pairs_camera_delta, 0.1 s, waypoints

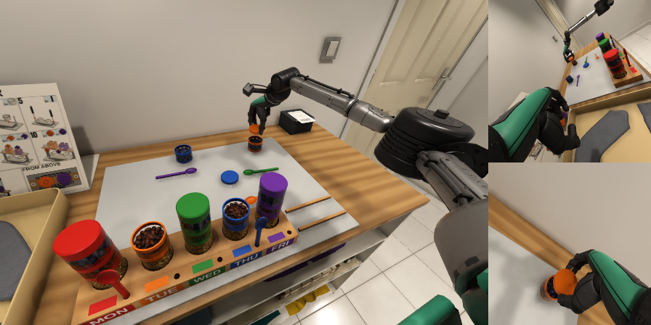R 47 -132 707, -6 78 62, -38 -59 71, 50, tips 15 15 124, 23 79 125, 5 79 125, -10 43 56, -22 42 51. L -539 56 253, 13 67 73, -71 58 -40, 16, tips 17 -25 106, 17 -68 108, 6 -43 74, -10 -40 66, -22 -39 59. Base. Head -23 31. Camera 440, 5 -78 -62

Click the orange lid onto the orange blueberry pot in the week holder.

R: position x=-2 y=+29 z=+17 grip=-14 thumb thumb_x=+6 thumb_y=+52 thumb_z=-21 index index_x=-2 index_y=-29 index_z=-7 middle middle_x=+0 middle_y=-26 middle_z=-9 ring ring_x=+0 ring_y=+0 ring_z=+0 little little_x=+0 little_y=+0 little_z=+0 | L: position x=+1 y=-1 z=+0 grip=+1 index index_x=+0 index_y=+0 index_z=+0 middle middle_x=+0 middle_y=+0 middle_z=+0 ring ring_x=+0 ring_y=+0 ring_z=-1 little little_x=+0 little_y=+0 little_z=+0 | base forward=+0 left=+1 turn_left=+0.0 | head pan=+0.2 tilt=+0.0
